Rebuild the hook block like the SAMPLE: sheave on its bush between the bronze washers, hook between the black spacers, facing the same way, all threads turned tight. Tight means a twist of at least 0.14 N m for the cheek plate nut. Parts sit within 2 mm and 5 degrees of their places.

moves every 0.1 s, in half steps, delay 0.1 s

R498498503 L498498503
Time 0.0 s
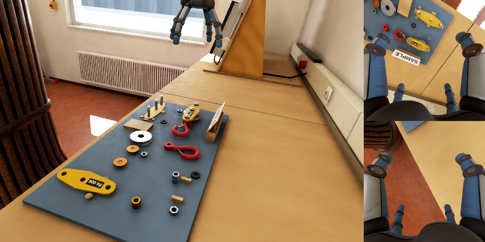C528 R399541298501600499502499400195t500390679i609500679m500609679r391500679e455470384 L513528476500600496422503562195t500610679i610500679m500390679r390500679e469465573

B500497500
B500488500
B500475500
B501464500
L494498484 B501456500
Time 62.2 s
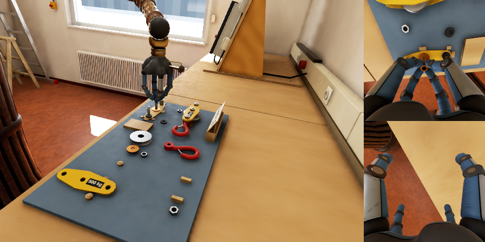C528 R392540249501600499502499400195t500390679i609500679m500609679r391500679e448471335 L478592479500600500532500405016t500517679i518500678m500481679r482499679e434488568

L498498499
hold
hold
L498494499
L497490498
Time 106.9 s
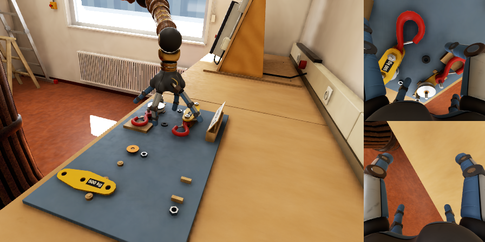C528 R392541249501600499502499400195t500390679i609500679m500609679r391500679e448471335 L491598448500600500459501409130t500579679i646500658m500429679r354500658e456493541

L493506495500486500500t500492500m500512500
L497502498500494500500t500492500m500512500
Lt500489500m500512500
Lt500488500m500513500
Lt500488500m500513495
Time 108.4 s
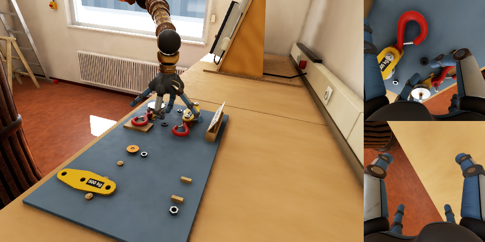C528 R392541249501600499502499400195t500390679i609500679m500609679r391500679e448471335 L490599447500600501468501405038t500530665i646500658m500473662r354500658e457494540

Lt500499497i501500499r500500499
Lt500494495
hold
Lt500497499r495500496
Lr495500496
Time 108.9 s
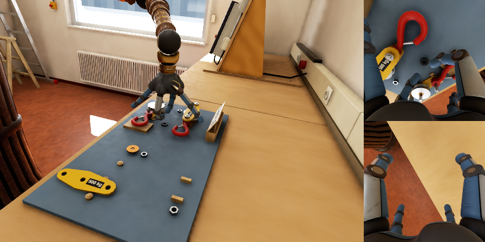C528 R392541249501600499502499400195t500390679i609500679m500609679r391500679e448471335 L490599447500600501468501405039t500530663i646500657m500471663r359500662e457494540

hold
hold
L496516502498498499500
L496534502
L498540503
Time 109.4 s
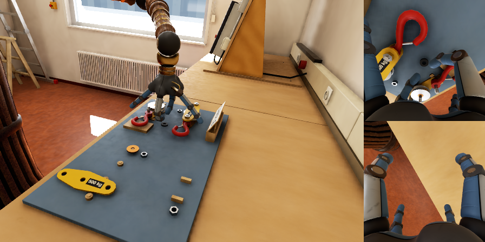C528 R392541249501600499502499400195t500390679i609500679m500609679r391500679e448471335 L490602447500600500468500405038t500529663i646500657m500471663r354500657e456495540

L499536502
L496528502
L496516502
L499506502
hold
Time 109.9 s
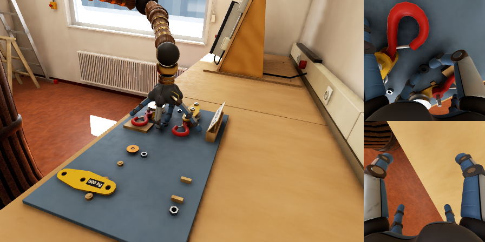C528 R392541249501600499502499400195t500390679i609500679m500609679r391500679e448471335 L490610447500600500468500405038t500529663i646500657m500471663r354500657e456500539

hold
Lt500497500m500502500
Lt500495500m500505500
Lt500495500
Lt500495500m500505500
Lt500495500m500505500
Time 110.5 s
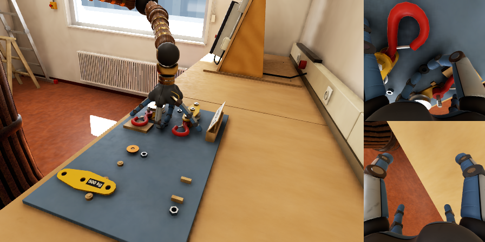C528 R392541249501600499502499400195t500390679i609500679m500609679r391500679e448471335 L490610447500600500468500405029t500524663i646500657m500475663r354500657e456501539

Lt500495500m500505500
Lt500495500m500505500
Lt500500499m500501499
Lt500498498i497500503m500504497r502500502
Lt500497497i493500506m500505496r506500505
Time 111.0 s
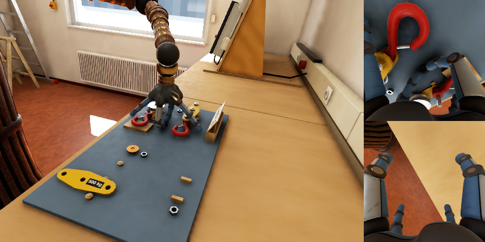C528 R392541249501600499502499400195t500390679i609500679m500609679r391500679e448471335 L490610447500600500468500405021t500520663i646500657m500479663r354500657e456501539

Li493500506r508500506
Li492500506m500505497r508500506
Li492500506m500506497r508500506
Li492500506r508500506
Lt500496498i492500505r508500505
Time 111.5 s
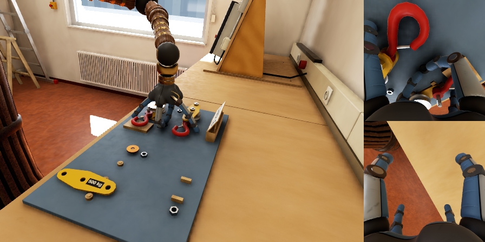C528 R392541249501600499502499400195t500390679i609500679m500609679r391500679e448471335 L490610447500600500468500405020t500520662i636500666m500479662r364500666e456501539

L497500500i492500505r508500505
L497490500i492500505r508500505
L497476500i492500505r508500505
L499454502i492500505m500506496r508500505
L495436504500502500500i492500504r509500505
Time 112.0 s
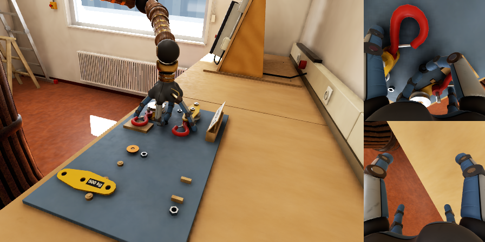C528 R392541249501600499502499400195t500390679i609500679m500609679r391500679e448471335 L490606447500600500468500405020t500519663i626500672m500480663r374500672e456499539

L476436517499510502500
L458448529499518502500i495500502r506500503e479472537
L457468531500518500500i495500502r504500502
L466484525502514501500
L484496513
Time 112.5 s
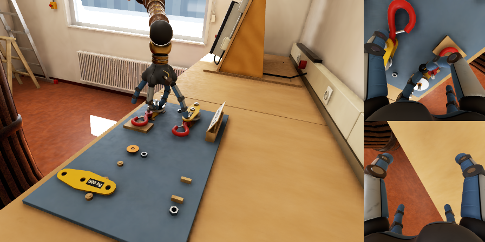C528 R392540249501600499502499400195t500390679i609500679m500609679r391500679e448470335 L482593453501600499457500410020t500519663i617500676m500480663r382500677e452490547

L495500504500502503500
hold
hold
L486498510
L473498518
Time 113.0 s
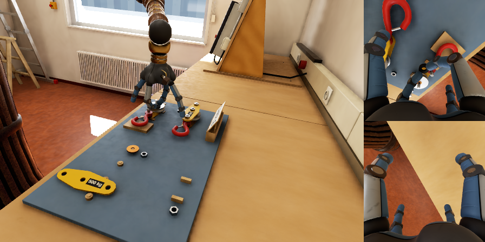C528 R392541249501600499502499400195t500390679i609500679m500609679r391500679e448471335 L481593454499600500455500410020t500519663i616500677m500480663r383500677e451489548

L463500525
L460502528
L470504523
L481506513
L491510506
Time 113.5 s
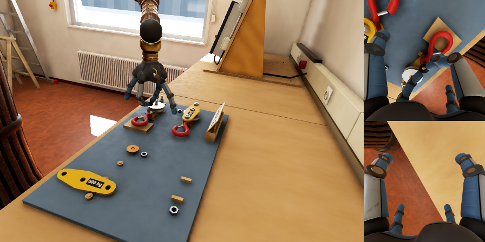C528 R392540249501600499502499400195t500390679i609500679m500609679r391500679e448471335 L472593460500600500455500410020t500519663i616500677m500480663r383500677e447488555

L496510502
L497510500
L497508500
hold
hold
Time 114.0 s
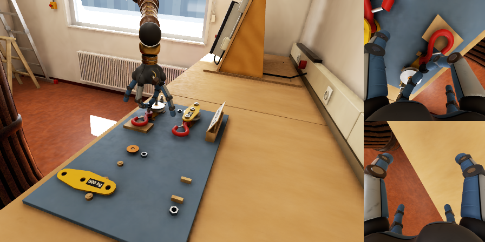C528 R392541249501600499502499400195t500390679i609500679m500609679r391500679e448471335 L472596460499600500455500410020t500520663i616500677m500480662r383500677e446489555

hold
L498516499
L498528499
L497530500
L497524500
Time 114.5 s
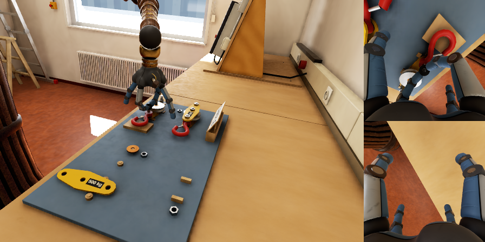C528 R392541249501600499502499400195t500390679i609500679m500609679r391500679e448471335 L472599460499600500456500410016t500518662i616500677m500482660r383500677e447491554

L499510502500500497500t500498499r501500500
hold
Lm500502500
L497500500
hold
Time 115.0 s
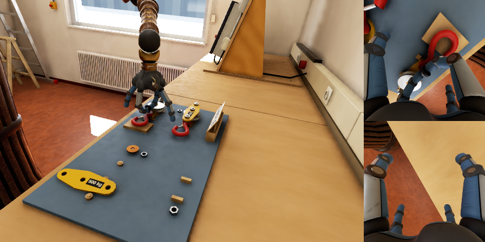C528 R392541249501600499502499400195t500390679i609500679m500609679r391500679e448471335 L472602460500600500456500410014t500517661i616500677m500484660r385500677e447493554

Lt500497499
L499500502m500503499
hold
Lm500503498
Lm500503498
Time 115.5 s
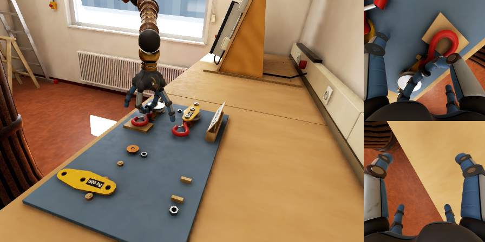C528 R392541249501600499502499400195t500390679i609500679m500609679r391500679e448471335 L472602460500600500456500410013t500517662i616500677m500484661r385500677e447493554

Lt500497498
L497498500
L497484500t500499499m500501499
L497466500t500501500m500499500
L497458500
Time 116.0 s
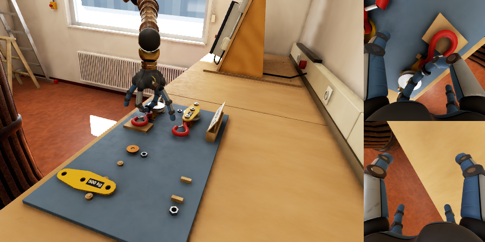C528 R392541249501600499502499400195t500390679i609500679m500609679r391500679e448471335 L472600460500600500456500410013t500516662i616500677m500484661r385500677e447492554

L497460500t500504501i504500498m500497501r496500498
L498474499t500509501i515500492m500490502r484500491
L497490500t500514501i521500488m500485502r483500491
Lt500513500i520500488m500486501r483500490
L499500502i516500488m500490501r486500490
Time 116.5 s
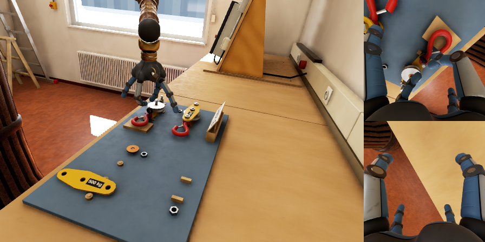C528 R392541249501600499502499400195t500390679i609500679m500609679r391500679e448471335 L472593460500600500456500410035t500528663i631500669m500473662r370500670e446487555

Li511500492r487500490
Lt500501500i507500494r490500492
hold
hold
Li501500499
Lr499500499
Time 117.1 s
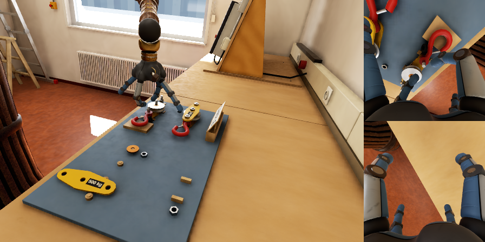C528 R392541249501600499502499400195t500390679i609500679m500609679r391500679e448471335 L472593460500600500456500410047t500533662i645500658m500466663r355500658e446487555

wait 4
L497496500
hold
hold
hold
L507504500500506500500t500503505m500494508
L517508500500514500500t500509513m500494510
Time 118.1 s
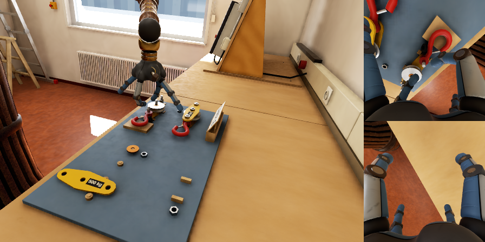C528 R392541249501600499502499400195t500390679i609500679m500609679r391500679e448471335 L472593460500600500456500410047t500533663i646500658m500466663r354500657e446487555

L523510499500516500500m500493510
L524510497500516500500t500506507m500496506
L521508498500516500500t500504503
L516506499500512500500t500501500
L507502500500506500500t500501500
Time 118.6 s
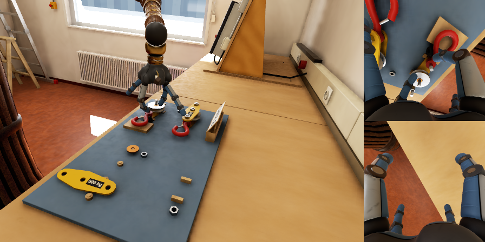C528 R392541249501600499502499400195t500390679i609500679m500609679r391500679e448471335 L478595460500600500443500418065t500543675i646500658m500458675r354500657e448488553

Lt500499499
hold
hold
L500510500501500498500
L500520500
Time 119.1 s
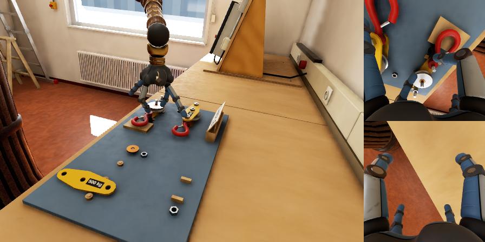C528 R392541249501600499502499400195t500390679i609500679m500609679r391500679e448471335 L479596460500600500441500419066t500543675i646500658m500457675r354500657e449488552

L500520500500500497500
L503514500
L504508501
L507502500
L510502500
